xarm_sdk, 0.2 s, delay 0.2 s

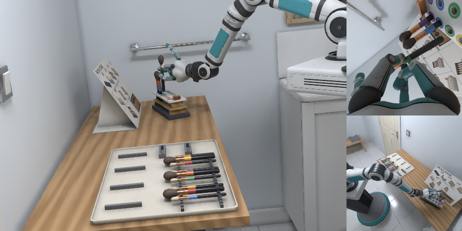R 911 49 198, 99 9 -5, -9 100 0, 17, tips 0 -10 149, -20 7 93, 10 17 149, -11 16 150, -110 -36 130. Base. Camera -679 1520 571, 70 -66 -26, -70 -71 -10
arm.set_servo_cartesian([911.3, 49.1, 197.6, -176.7, 86.9, -171.7])
arm.set_gripper_position(91)
arm.move_thumb(0.0, -10.4, 148.5)
arm.move_index(-19.7, 6.6, 93.5)
arm.move_middle(10.2, 16.6, 149.3)
arm.move_ring(-11.1, 16.0, 149.7)
arm.move_little(-110.1, -36.2, 130.2)
base.move(0.0, 0.0, 0.0)

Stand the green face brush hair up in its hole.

arm.set_servo_cartesian([922.9, 50.6, 189.8, -177.4, 86.9, -172.4])
arm.set_gripper_position(9)
arm.move_thumb(0.0, -2.8, 144.7)
arm.move_index(-19.7, 6.6, 93.2)
arm.move_middle(9.5, 12.1, 147.8)
arm.move_ring(-10.1, 11.2, 148.0)
arm.move_little(-111.4, -36.7, 128.8)
base.move(0.2, 0.1, 0.0)
